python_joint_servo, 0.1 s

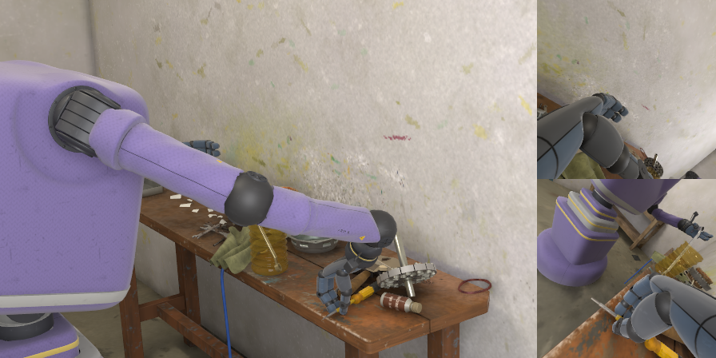R joints 66 48 -69 52 111 -80 -113, 525 -401 636, 1 -1 -100, -26 97 -1, 5, tips 17 25 107, 26 46 107, 7 46 107. L joints 12 22 -2 112 94 -41 25, 521 164 848, 7 -100 2, -100 -7 -2, 83, tips 17 11 104, 26 -92 107, 7 -92 107. Torso joints 205. Camera -434 -1761 1369, 50 83 -27, 85 -53 -6
right.servo_j([1.148, 0.840, -1.202, 0.901, 1.946, -1.401, -1.977])
right.gripper.move(0.005)
right.move_thumb(0.017, 0.025, 0.107)
right.move_index(0.026, 0.046, 0.107)
right.move_middle(0.007, 0.046, 0.107)
left.servo_j([0.209, 0.392, -0.042, 1.947, 1.649, -0.716, 0.442])
left.gripper.move(0.083)
left.move_thumb(0.017, 0.011, 0.104)
left.move_index(0.026, -0.092, 0.107)
left.move_middle(0.007, -0.092, 0.107)
torso.move(0.205)

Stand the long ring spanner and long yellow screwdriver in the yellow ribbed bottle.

right.servo_j([1.140, 0.831, -1.202, 0.887, 1.953, -1.403, -1.990])
right.gripper.move(0.000)
right.move_thumb(0.018, 0.042, 0.101)
right.move_index(0.026, 0.037, 0.102)
right.move_middle(0.007, 0.041, 0.104)
left.servo_j([0.210, 0.393, -0.042, 1.948, 1.647, -0.716, 0.445])
